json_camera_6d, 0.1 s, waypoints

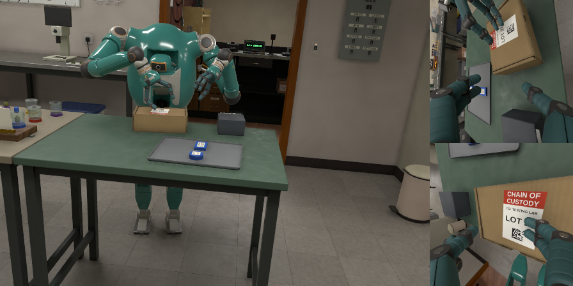R -235 -190 1734, 47 83 29, -88 47 7, 78, tips 0 -48 145, 12 47 147, -12 47 146. L -70 -235 1770, -51 80 -32, 9 42 90, 70, tips 0 44 145, 12 -43 147, -12 -43 147. Base. Camera 1334, 7 -95 -32
{"right": {"position": [-0.235, -0.190, 1.734], "rotation": [0.080, 0.287, -0.954, -0.880, 0.471, 0.068], "gripper": 0.078, "thumb": [0.000, -0.048, 0.145], "index": [0.012, 0.047, 0.147], "middle": [-0.012, 0.047, 0.146]}, "left": {"position": [-0.070, -0.235, 1.770], "rotation": [-0.858, -0.426, 0.287, 0.091, 0.424, 0.901], "gripper": 0.070, "thumb": [0.000, 0.044, 0.145], "index": [0.012, -0.043, 0.147], "middle": [-0.012, -0.043, 0.147]}, "base": [0.000, 0.000, 0.000]}

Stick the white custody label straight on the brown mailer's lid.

{"right": {"position": [-0.246, -0.190, 1.736], "rotation": [0.083, 0.292, -0.953, -0.882, 0.466, 0.066], "gripper": 0.078, "thumb": [0.000, -0.048, 0.145], "index": [0.012, 0.047, 0.147], "middle": [-0.012, 0.047, 0.146]}, "left": {"position": [-0.071, -0.234, 1.771], "rotation": [-0.862, -0.424, 0.278, 0.081, 0.426, 0.901], "gripper": 0.070, "thumb": [0.000, 0.044, 0.145], "index": [0.012, -0.043, 0.147], "middle": [-0.012, -0.043, 0.147]}, "base": [0.000, -0.001, 0.001]}
